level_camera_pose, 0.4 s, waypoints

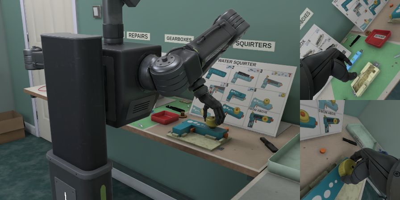R 256 447 1194, -1 100 0, 87 1 -50, 47, tips 13 10 105, 17 69 105, 4 70 105, -11 64 102, -23 64 92. L -129 386 1462, 0 100 0, -84 0 -55, 13, tips 13 -21 104, 13 -58 105, 6 -36 62, -9 -33 55, -18 -33 50. Base. Camera 1323, 0 29 96, 100 1 0
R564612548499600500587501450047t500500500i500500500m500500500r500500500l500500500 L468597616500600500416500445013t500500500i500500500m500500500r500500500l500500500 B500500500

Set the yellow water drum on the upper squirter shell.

R564612548499600500585501448050t500498500i500503500m500503500r500502500l500502500 B500501499
